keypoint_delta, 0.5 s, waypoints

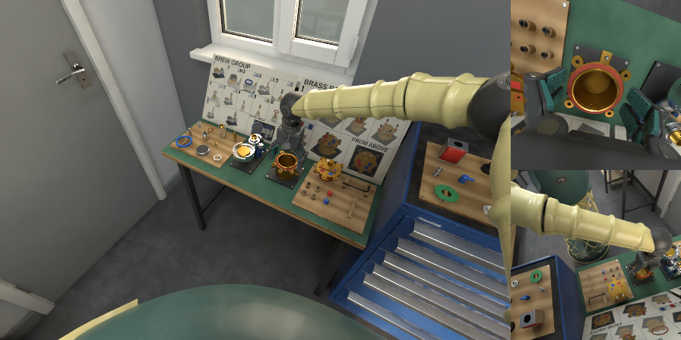R 118 651 644, 0 100 -1, -86 0 51, 97. Camera 1471, 0 74 67, 100 0 0

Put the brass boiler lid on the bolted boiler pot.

R515473496469500520532500482
